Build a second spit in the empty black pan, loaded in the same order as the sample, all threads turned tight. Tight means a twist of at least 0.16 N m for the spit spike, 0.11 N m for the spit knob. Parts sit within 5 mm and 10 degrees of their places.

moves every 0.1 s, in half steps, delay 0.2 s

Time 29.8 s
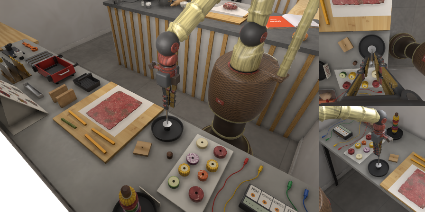C542 R505644411501600499552500585016e578530472

R501496509498388501500
R501496506498428501500
hold
R499498503500496500500
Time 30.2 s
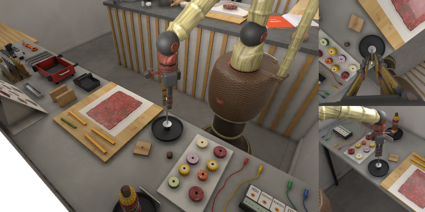C542 R505644413501600499462501592016e579529472

R499498503
hold
hold
hold
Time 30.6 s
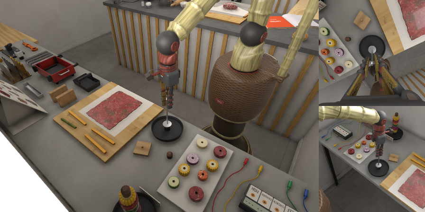C542 R505644413501600500457501590016e578529472

R502496503500500500483
hold
hold
hold
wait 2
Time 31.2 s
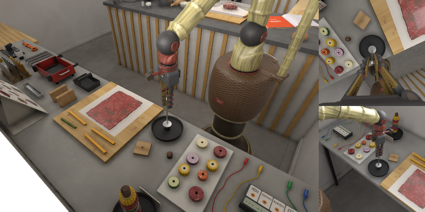C542 R505644413501600500457501590013e579529472

hold
hold
hold
hold
